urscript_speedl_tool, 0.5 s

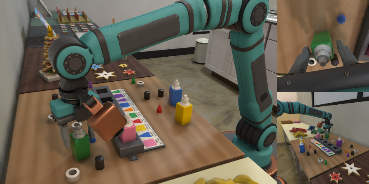R -152 392 511, 0 100 0, 79 0 61, 59. Base. Camera 454, 1 44 90, 100 -2 0

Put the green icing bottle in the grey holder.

speedl(in_tool([0.002, 0.001, -0.023, 0.00, 0.00, 0.04]), a=5)
rq_move(172)
set_base([0.000, 0.000, 0.000])
